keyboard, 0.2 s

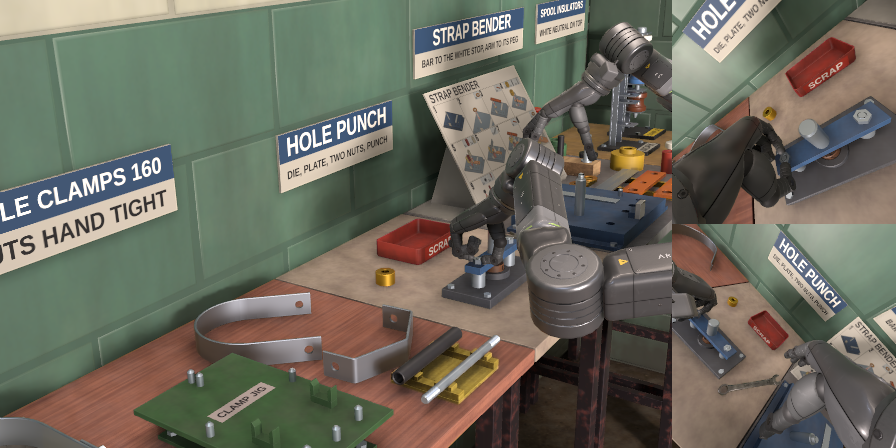R 407 400 1517, 0 100 0, -92 0 38, 96, tips 15 -12 123, 21 106 124, 4 106 125, -13 107 122, -28 104 102. L 223 549 1339, 1 100 0, 84 -1 -54, 5, tips 17 -32 106, 19 -59 107, 6 -43 71, -10 -40 63, -21 -39 57. Base. Camera 606, -1 33 95, 100 4 0

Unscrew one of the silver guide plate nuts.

L> d2 f1 q23 x5 thumb 0 -3 0 index 1 2 0 middle 0 0 -1 ring 0 0 -1 little -1 0 -2
